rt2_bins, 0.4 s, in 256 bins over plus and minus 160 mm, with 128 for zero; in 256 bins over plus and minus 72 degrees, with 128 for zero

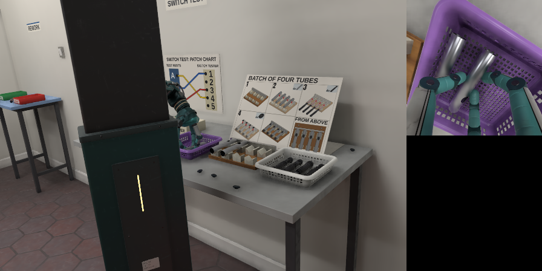R 268 -290 21, -10 -5 -99, 91 41 -11, 30, tips 0 -25 152, 20 11 152, -20 11 152. Base. Camera -962 108 458, 90 -33 -29, -37 -93 -8

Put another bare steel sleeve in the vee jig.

0 128 128 134 128 128 128 232 128 130 127 127 127 127 130 127 127 128 128 128
